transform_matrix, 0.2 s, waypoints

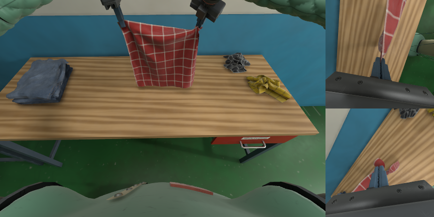R 771 -159 1225, 50 1 -86, -51 -80 -30, 2. L 775 171 1225, 0 -17 -99, -100 -1 0, 2. Base. Head 0 54. Camera 138 0 1498, 57 0 -82, 0 -100 0
right matrix: 0.698 -0.511 0.502 0.771 -0.594 -0.805 0.007 -0.159 0.401 -0.303 -0.865 1.225; gripper: 0.002
left matrix: 0.012 -1.000 0.003 0.775 -0.985 -0.012 -0.172 0.171 0.172 0.000 -0.985 1.225; gripper: 0.002
base: 0.000 0.000 0.000
head: -0.001 0.949

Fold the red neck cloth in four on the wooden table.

right matrix: 0.698 -0.511 0.502 0.770 -0.594 -0.804 0.007 -0.160 0.400 -0.303 -0.865 1.225; gripper: 0.000
left matrix: 0.011 -1.000 0.003 0.775 -0.985 -0.011 -0.172 0.172 0.172 -0.001 -0.985 1.226; gripper: 0.000
base: 0.000 -0.001 0.000
head: 0.017 0.942
